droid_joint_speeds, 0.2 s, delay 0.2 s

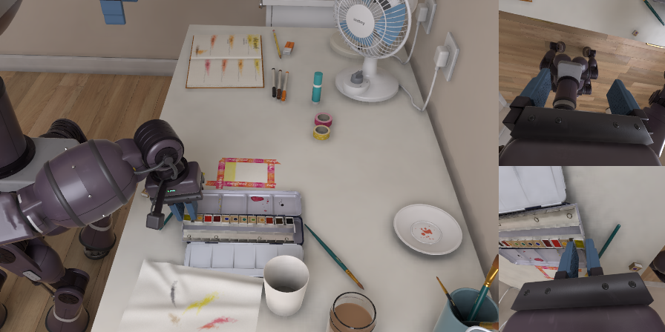R joints 33 48 -12 109 48 -92 119, 607 -325 773, 18 8 -98, -98 -4 -18, 16. L joints 105 35 -59 122 96 -102 110, 457 -42 1053, 0 0 -100, 0 -100 0, 94. Torso joints 156. Camera 767 -985 1485, -4 74 -67, 100 6 0

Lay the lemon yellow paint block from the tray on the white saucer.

[0.05, 0.00, -0.01, -0.01, 0.05, -0.10, 0.01, 0.90, 0.00, 0.01, 0.00, 0.01, 0.00, 0.00, 0.00, 0.00, 0.000]
